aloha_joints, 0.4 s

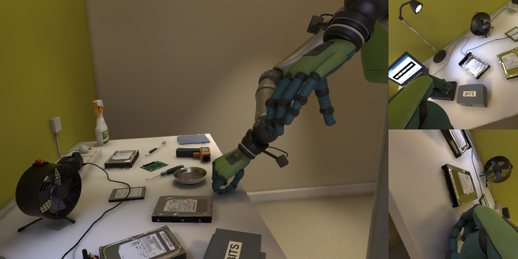R joints 53 15 -86 70 12 -67 57, 612 -70 0, 8 -36 -93, 98 20 0, 0, tips 17 37 106, 19 51 108, 7 44 68, -10 41 61, -21 40 55. L joints 44 38 -33 108 35 -91 37, 586 227 268, 0 0 -100, -100 0 0, 96, tips 15 12 123, 21 -106 124, 4 -106 125, -13 -107 122, -28 -104 102. Camera 878 607 373, -25 -94 -24, -96 27 -4
[0.765, 0.657, -0.577, 1.881, 0.611, -1.591, 0.641, 1.00, 0.015, 0.012, 0.123, 0.021, -0.106, 0.124, 0.004, -0.106, 0.125, -0.013, -0.107, 0.122, -0.028, -0.104, 0.102, 0.919, 0.259, -1.504, 1.228, 0.218, -1.161, 0.987, 0.00, 0.017, 0.037, 0.106, 0.019, 0.051, 0.108, 0.007, 0.044, 0.068, -0.010, 0.041, 0.061, -0.021, 0.040, 0.055]

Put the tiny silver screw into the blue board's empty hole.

[0.765, 0.657, -0.577, 1.881, 0.611, -1.591, 0.641, 1.00, 0.015, 0.012, 0.123, 0.021, -0.106, 0.124, 0.004, -0.106, 0.125, -0.013, -0.107, 0.122, -0.028, -0.104, 0.102, 0.916, 0.317, -1.463, 1.279, 0.286, -1.088, 0.987, 0.00, 0.018, 0.040, 0.105, 0.019, 0.050, 0.106, 0.006, 0.043, 0.069, -0.010, 0.041, 0.060, -0.021, 0.040, 0.056]
